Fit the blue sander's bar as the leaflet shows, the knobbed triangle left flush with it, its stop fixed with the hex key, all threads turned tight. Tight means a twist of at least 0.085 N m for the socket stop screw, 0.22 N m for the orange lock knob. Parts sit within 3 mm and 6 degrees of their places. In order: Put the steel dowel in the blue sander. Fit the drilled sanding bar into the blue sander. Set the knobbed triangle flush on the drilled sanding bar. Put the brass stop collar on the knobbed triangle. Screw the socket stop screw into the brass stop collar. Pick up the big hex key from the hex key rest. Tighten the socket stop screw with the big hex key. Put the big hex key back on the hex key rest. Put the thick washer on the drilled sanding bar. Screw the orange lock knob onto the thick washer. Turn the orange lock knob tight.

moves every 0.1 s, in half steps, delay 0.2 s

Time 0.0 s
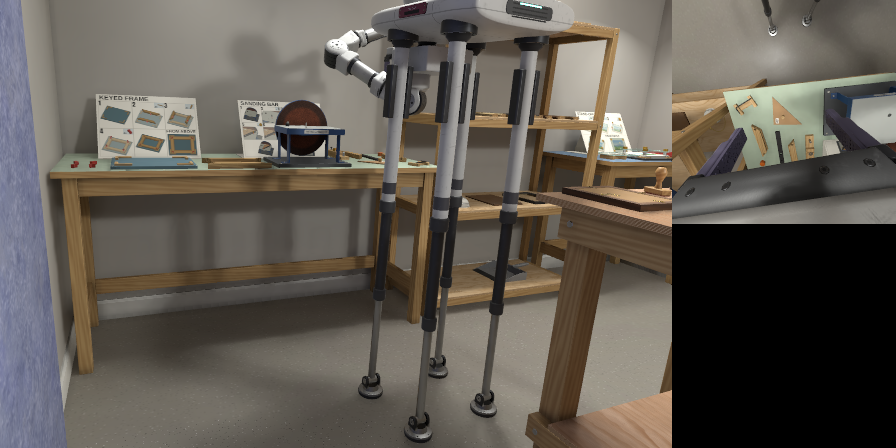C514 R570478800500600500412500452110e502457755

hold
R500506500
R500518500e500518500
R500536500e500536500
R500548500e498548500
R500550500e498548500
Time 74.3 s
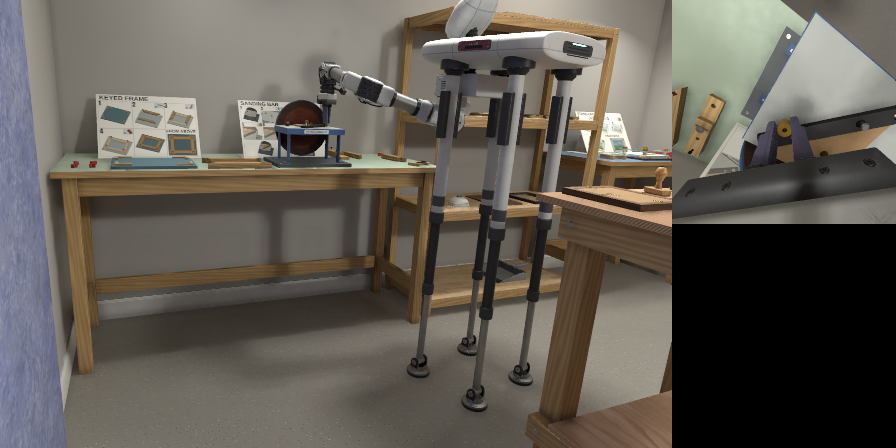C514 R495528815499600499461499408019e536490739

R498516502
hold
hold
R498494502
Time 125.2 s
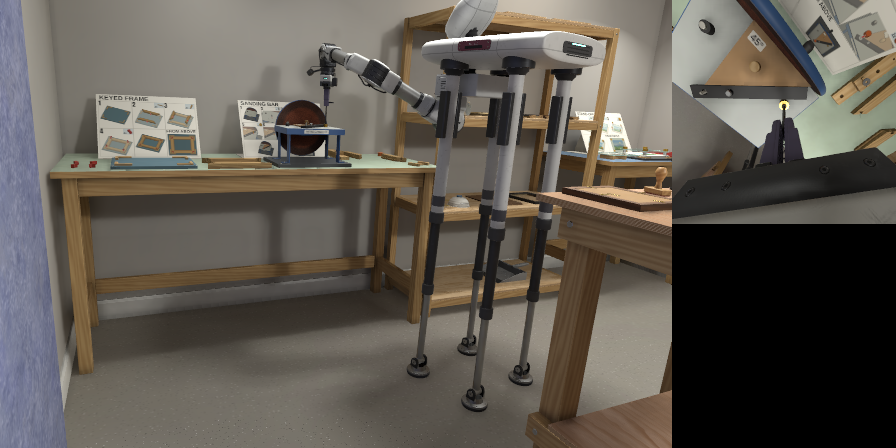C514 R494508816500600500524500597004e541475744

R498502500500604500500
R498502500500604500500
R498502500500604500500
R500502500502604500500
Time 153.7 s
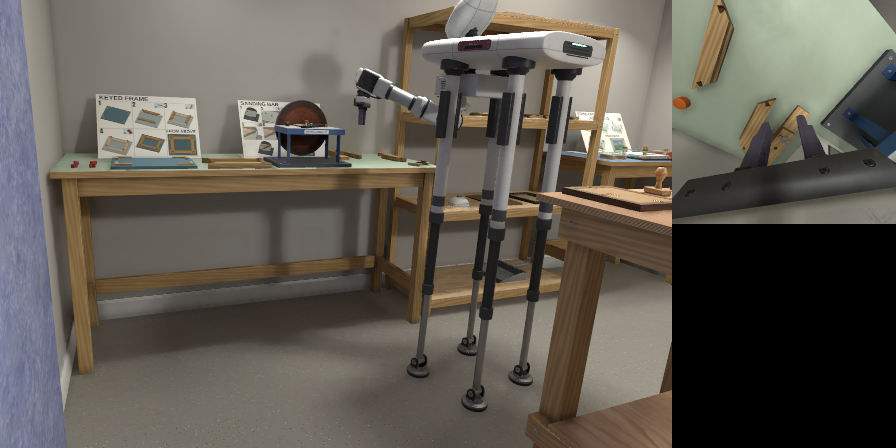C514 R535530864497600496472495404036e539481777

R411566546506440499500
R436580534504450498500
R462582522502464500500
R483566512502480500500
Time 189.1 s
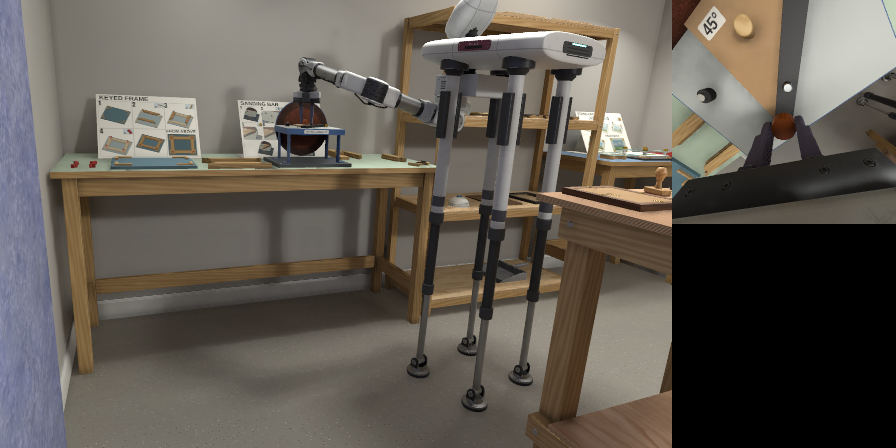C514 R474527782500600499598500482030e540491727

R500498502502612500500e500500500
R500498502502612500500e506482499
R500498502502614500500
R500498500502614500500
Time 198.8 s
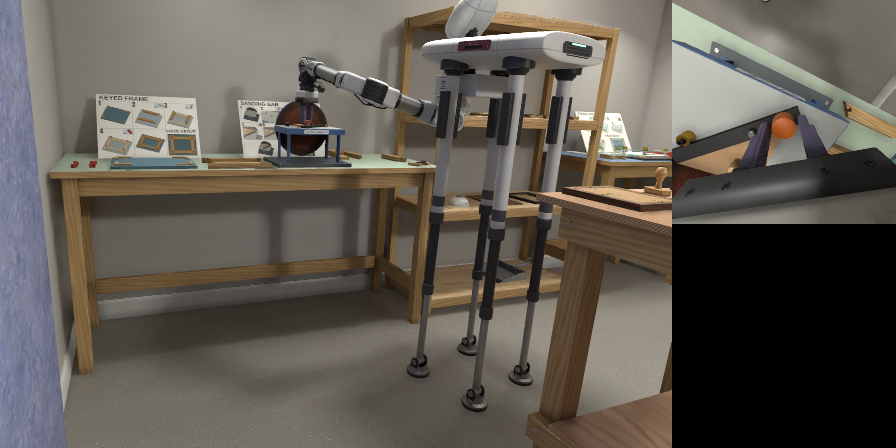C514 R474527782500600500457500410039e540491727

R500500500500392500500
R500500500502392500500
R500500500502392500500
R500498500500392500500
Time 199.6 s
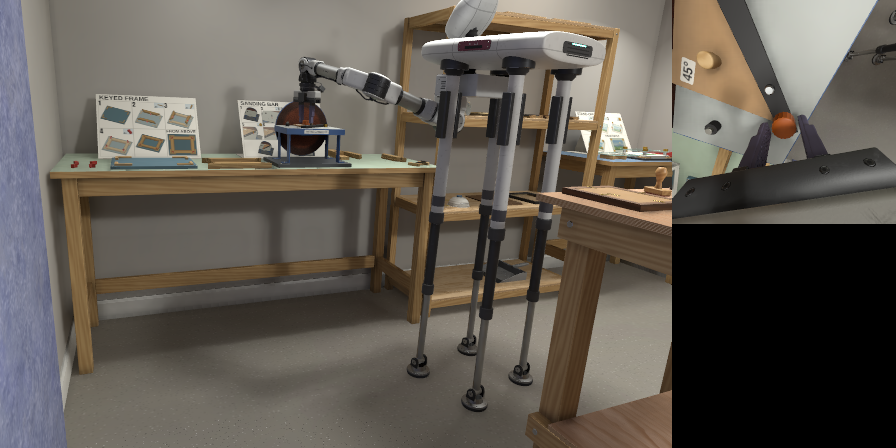C514 R474526782500600500590500457039e541487727

R500500500500392500500
R500500500500392500500e508478503
R500500500500392500500
R500500500500392500500
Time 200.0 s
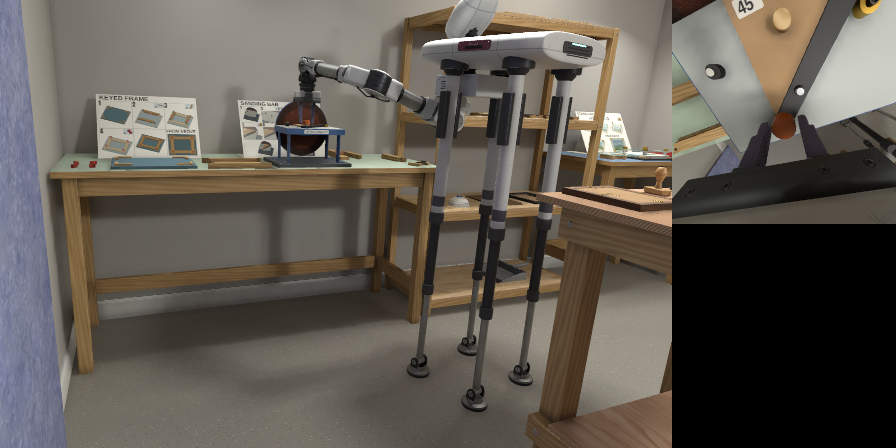C514 R474527782500600500594500534039e542484727

R500500500500392500500
R500500502500394500500e500502500
R500500500500394500500
R500500500500392500500e500498500
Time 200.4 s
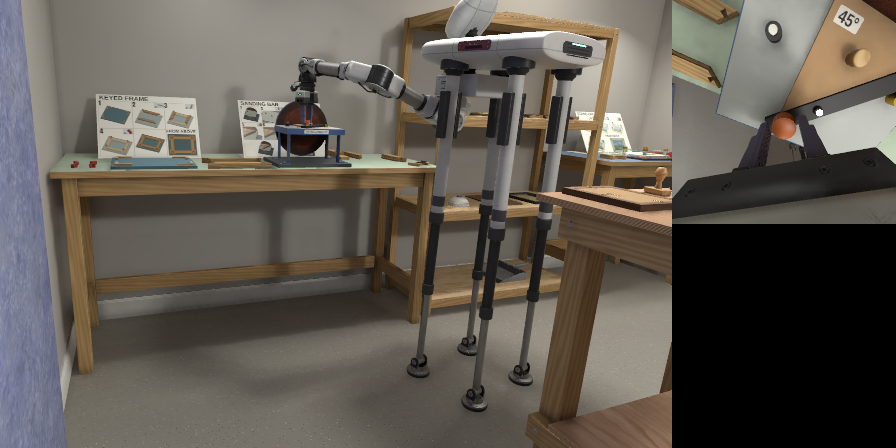C514 R474527782500600500541500591039e544479728

R500498500500392500500e498504498
R500500500500392500500
R500502500500392500500e502498500
R500500500500392500500e498506500
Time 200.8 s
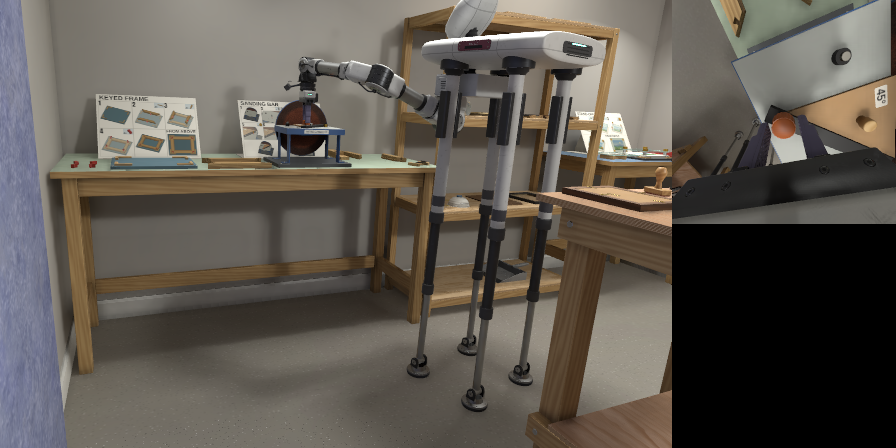C514 R474526783500600500465500594039e544480728

R500500500500392498500
R500500500500392498500e502496500
R500500500500392500500e498504498
R500500500500400500500
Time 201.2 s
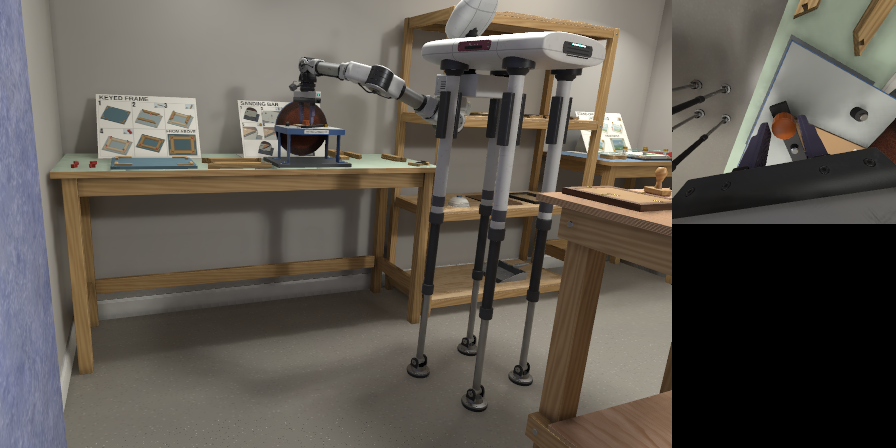C514 R474527782500600500408500540039e544480728

R500500500500438500500
R500498500500476500500
hold
R500500500500500500461
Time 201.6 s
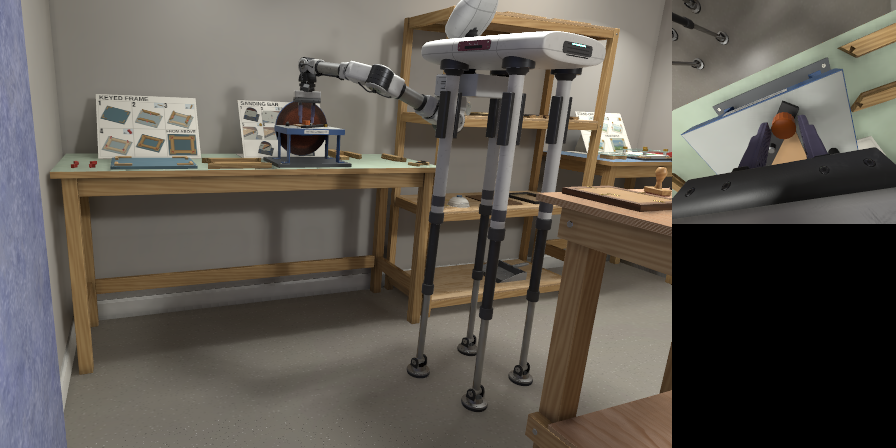C514 R474526782500600500403500475039e544480728

hold
R500500500
hold
hold
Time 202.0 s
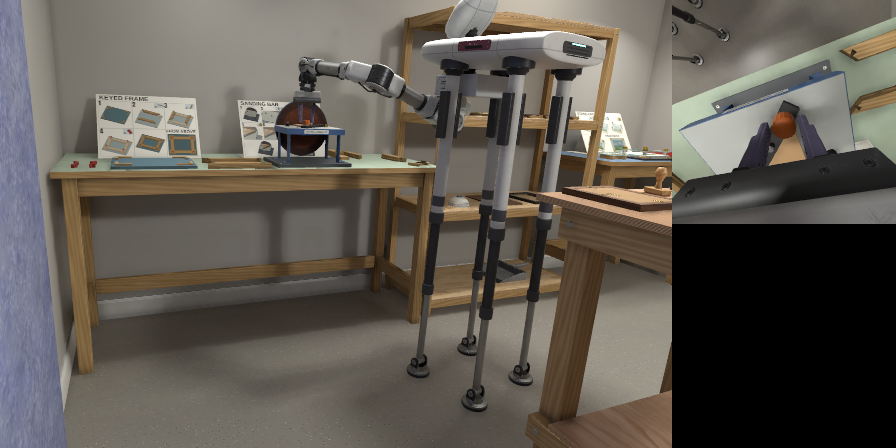C514 R474526782500600500404500473032e544479728

hold
R500500500500508500500
R500500500500544500500
R500500500500582500500
R500500500500602500500
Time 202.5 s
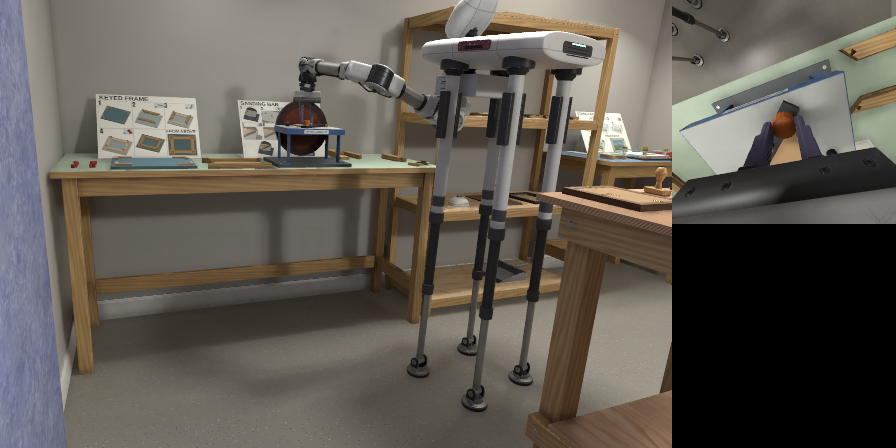C514 R474526782500600500403500475030e544480728

R500500500500606500500
R500500500500606500500
R500500500500606500500
R500500500500606502500
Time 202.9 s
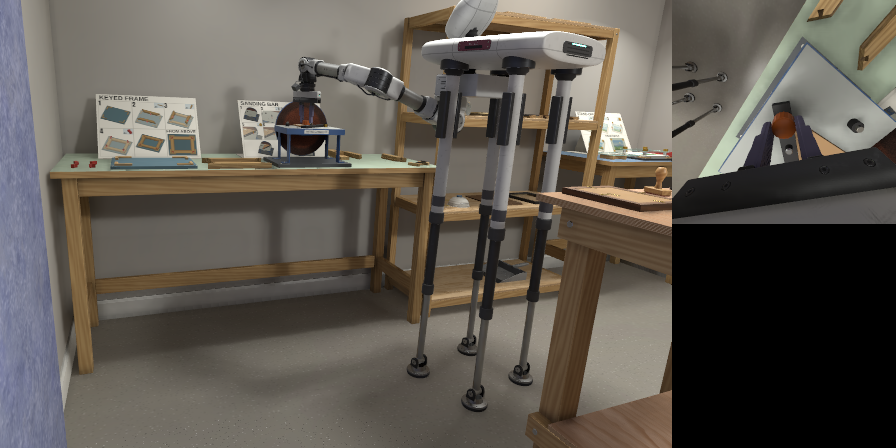C514 R474526782500600500409500542030e543483727

R500500500500606502500
R500500500500606500500
R500500500500606500500
R500500500500606500500
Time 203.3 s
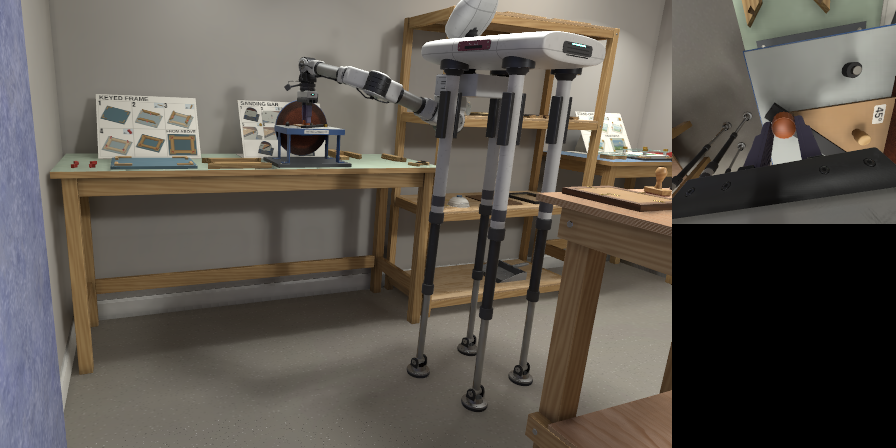C514 R474526782500600500465500593030e542486727

R500500500502606500500
R500500500502606500500
R500500500502606500500
R500500500502606500500
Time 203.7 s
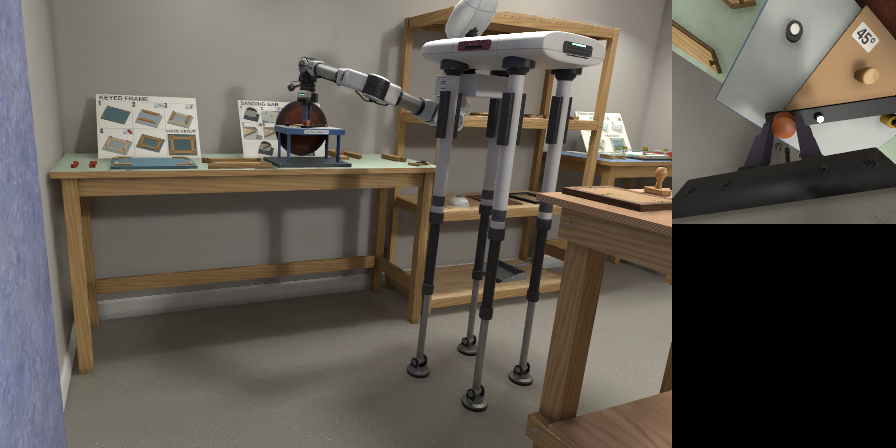C514 R474526782500600500540500591030e541488727

R500500500502606500500
R500500500500606500500
R500500500500606500500e502496500
R500500500500606500500
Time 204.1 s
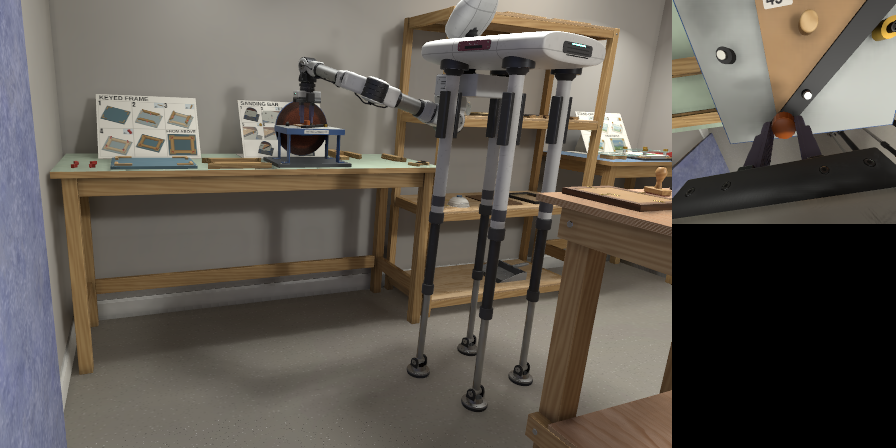C514 R474526782500600500593500537030e540491727

R500500500500606500500
R500500500500606500500
R500500500502606500500
R500500500502606500500e500500498
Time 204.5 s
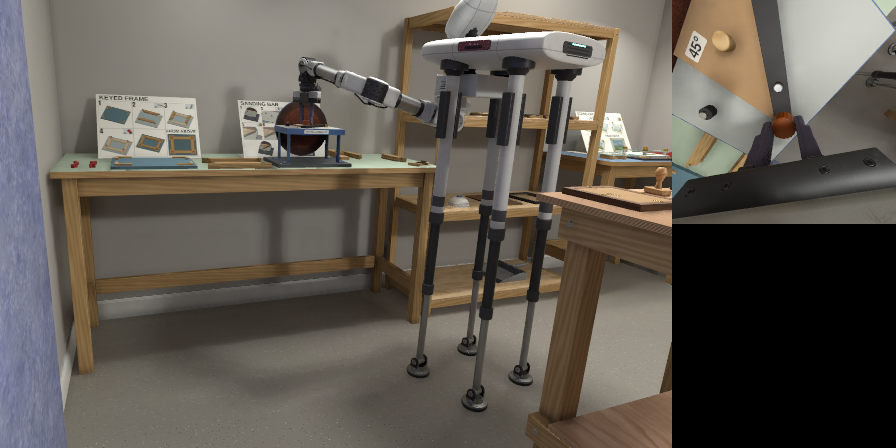C514 R474527782500600500592500461030e540491727

R500500500502604500500e506484497
R502500500502592500500
R502500500502580500500
R502500500502574500500
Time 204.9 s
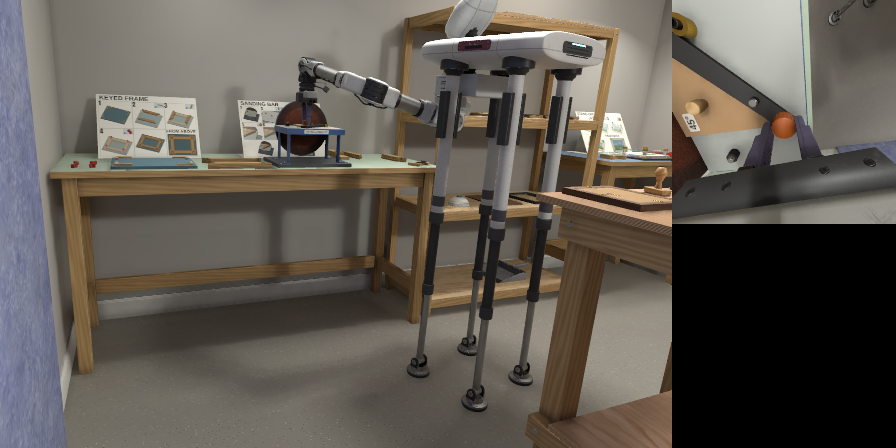C514 R474527782500600500538499408030e540491727

R502500500502568500500
R502500500502546500500
hold
hold
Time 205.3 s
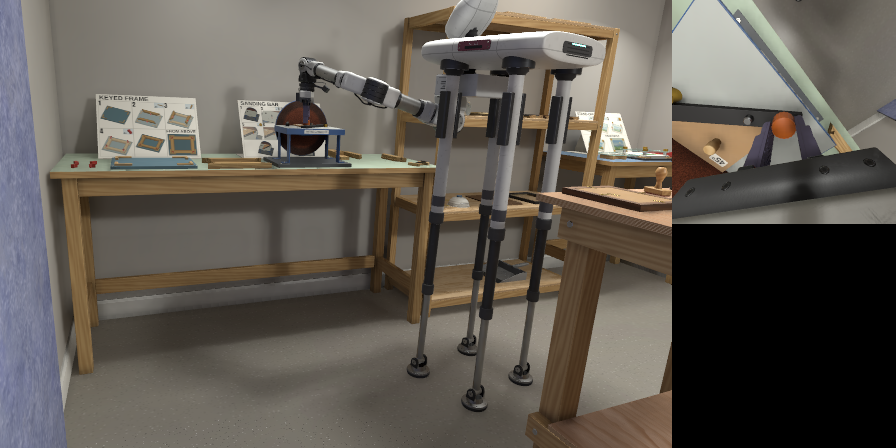C514 R474527782500600500486500401030e540491727

hold
R500500500500504500515
hold
hold
hold
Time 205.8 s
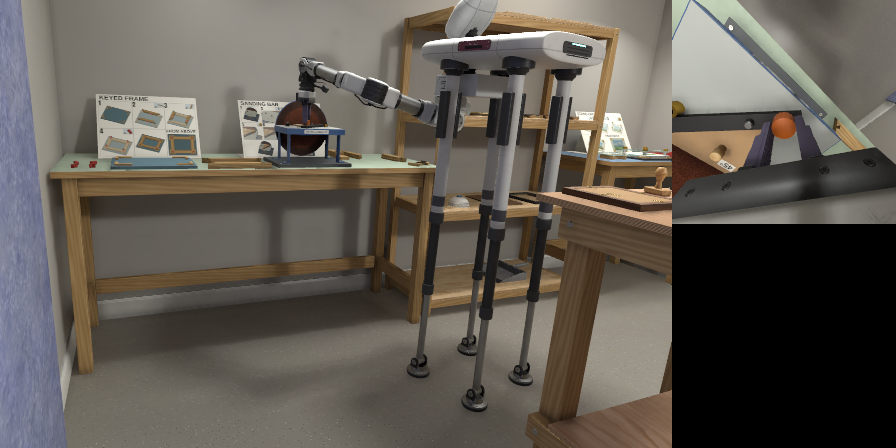C514 R474527782500600500480500402030e540492726

hold
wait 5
R500502500
hold
hold
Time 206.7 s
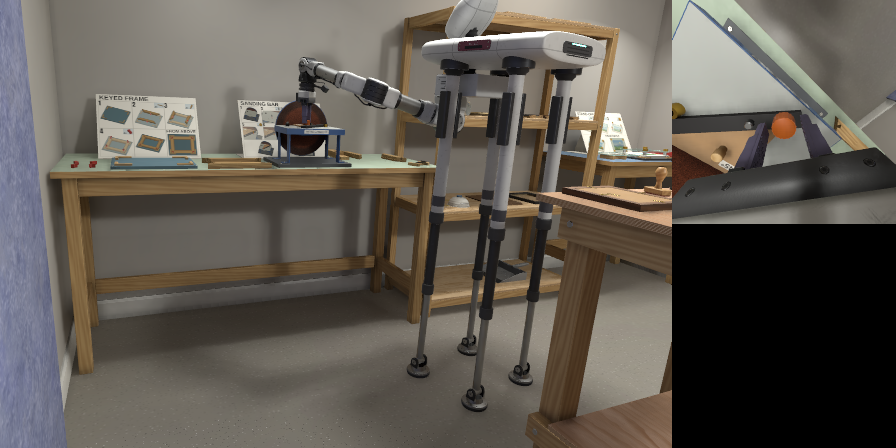C514 R474527782500600500478500402045e540492727

hold
R500486500
R500468500
R502448500
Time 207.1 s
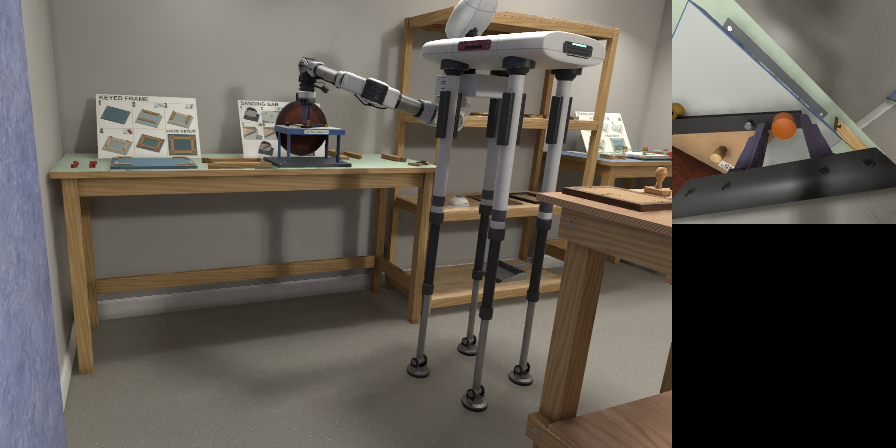C514 R474527782500600500478500402045e540492726

R504432500
R512414499
R522402498
R537412494
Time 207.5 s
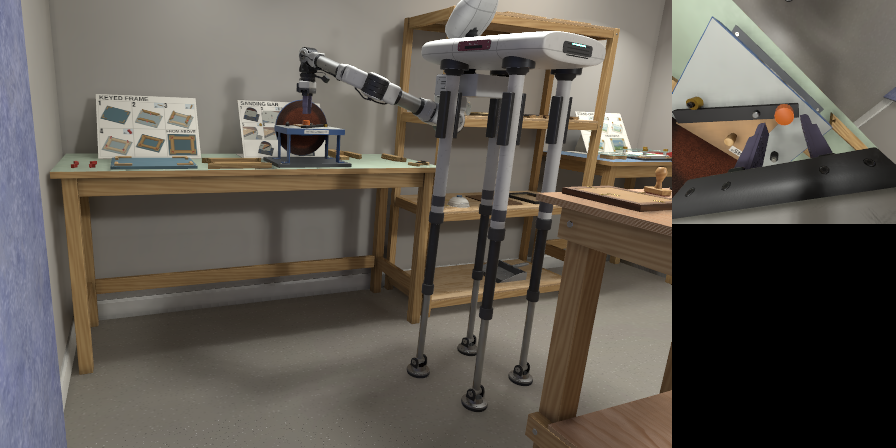C514 R474514782500600500478500402045e541487729

R547436491
R545464490
R537482494e508500479
R520494496
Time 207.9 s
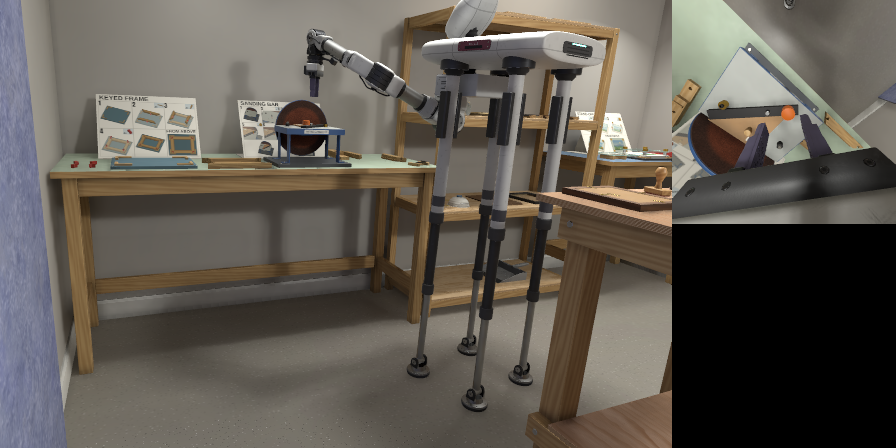C514 R483498781499600500478500402045e544478729

R506500499
hold
hold
hold
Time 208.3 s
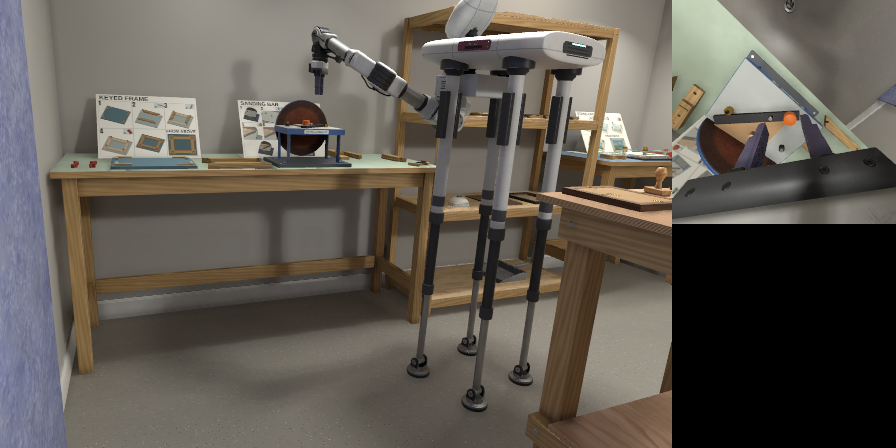C514 R486497780500600500478500402045e546478726

hold
hold
hold
hold
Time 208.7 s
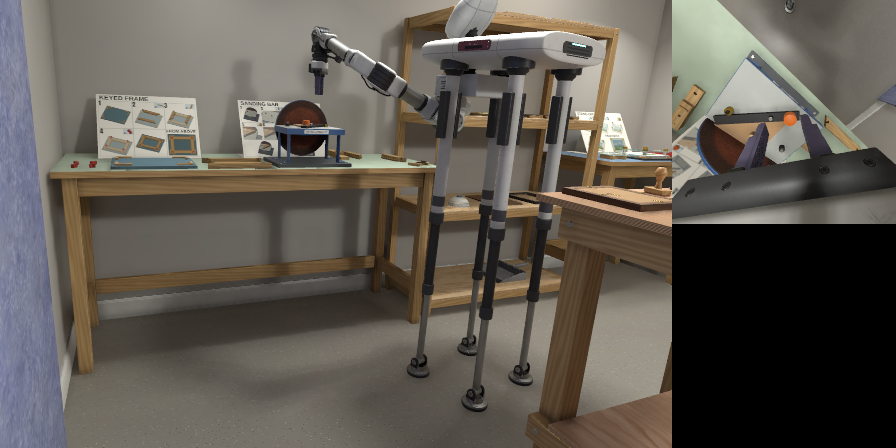C514 R486497781500600500478500402045e546478726

hold
hold
hold
hold
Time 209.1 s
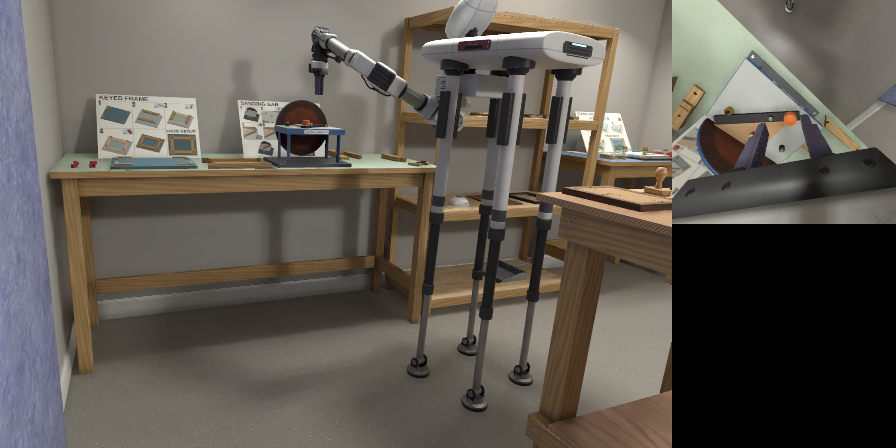C514 R486497781500600500478500402045e545478726

done
